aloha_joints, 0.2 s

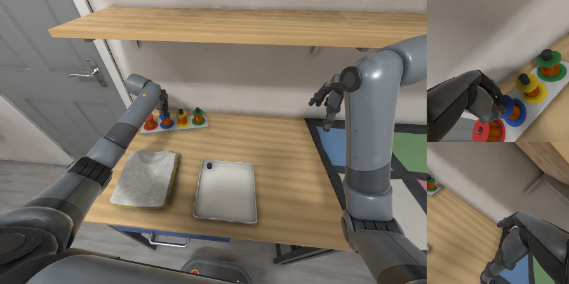R joints 34 25 -1 122 24 -115 23, 556 -252 1092, 0 0 -100, 100 0 0, 96, tips 17 -13 122, 29 106 123, 6 107 125, -18 107 121. L joints 39 36 -16 72 31 -67 19, 728 353 900, 0 0 -100, -100 -8 0, 12, tips 17 -32 123, 25 -61 124, 6 -60 124, -14 -42 57. Torso joints 649. Base. Head 9 49. Camera 128 12 1401, 65 10 -75, 15 -99 0
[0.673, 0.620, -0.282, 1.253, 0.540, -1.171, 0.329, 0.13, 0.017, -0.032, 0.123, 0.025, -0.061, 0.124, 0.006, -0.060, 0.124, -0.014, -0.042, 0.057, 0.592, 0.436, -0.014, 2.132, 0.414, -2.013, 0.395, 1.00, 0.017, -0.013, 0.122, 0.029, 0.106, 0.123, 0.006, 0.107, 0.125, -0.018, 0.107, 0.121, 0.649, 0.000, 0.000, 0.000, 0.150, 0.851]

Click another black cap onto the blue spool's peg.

[0.673, 0.618, -0.283, 1.248, 0.539, -1.167, 0.328, 0.00, 0.020, -0.059, 0.112, 0.024, -0.047, 0.119, 0.006, -0.046, 0.118, -0.013, -0.042, 0.057, 0.592, 0.436, -0.014, 2.132, 0.415, -2.013, 0.395, 1.00, 0.017, -0.013, 0.122, 0.029, 0.106, 0.124, 0.006, 0.107, 0.125, -0.018, 0.107, 0.121, 0.649, 0.000, 0.000, 0.000, 0.153, 0.851]
